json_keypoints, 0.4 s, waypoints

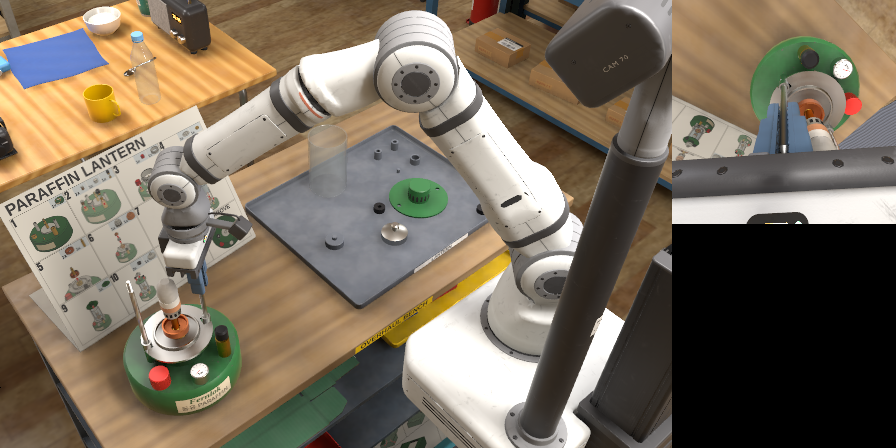R 419 413 202, 0 0 -100, -68 73 0, 7. Base. Camera -321 721 1074, 56 -45 -69, -63 -78 0
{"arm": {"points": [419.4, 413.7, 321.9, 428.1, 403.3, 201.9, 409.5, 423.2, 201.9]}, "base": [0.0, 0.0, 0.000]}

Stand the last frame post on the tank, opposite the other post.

{"arm": {"points": [420.1, 414.1, 321.7, 433.4, 398.1, 201.6, 404.3, 428.7, 201.7]}, "base": [0.6, 0.1, -0.001]}
